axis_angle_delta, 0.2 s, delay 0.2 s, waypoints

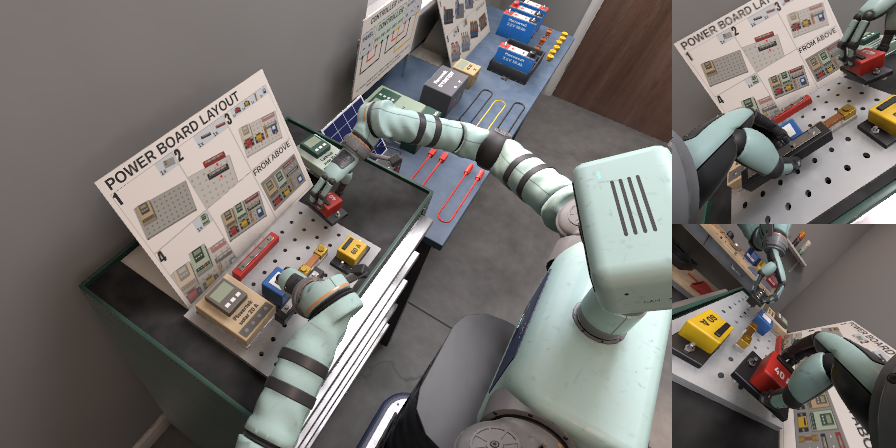R 535 -108 90, 7 30 -95, 19 93 31, 44, tips 13 9 105, 18 66 105, 3 66 105. L 448 103 90, 0 -34 -94, -100 0 0, 18, tips 12 -24 104, 17 -55 105, 3 -55 105. Base. Camera 221 463 830, 28 -56 -78, -83 -55 10

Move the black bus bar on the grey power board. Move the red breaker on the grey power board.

right position: -3.9 -4.7 1.2; rotation: 0.01 0.02 -1.00 15.6; gripper: 2.9; thumb: 0.0 1.1 -0.1; index: 0.0 -0.8 -0.1; middle: 0.0 -0.4 -0.1
left position: 4.6 -9.4 0.8; rotation: -0.26 -0.68 -0.69 0.1; gripper: 0.4; thumb: 0.1 -0.8 -0.2; index: 0.0 0.5 -0.1; middle: 0.0 0.3 -0.1
base: 0.0 0.0 0.0
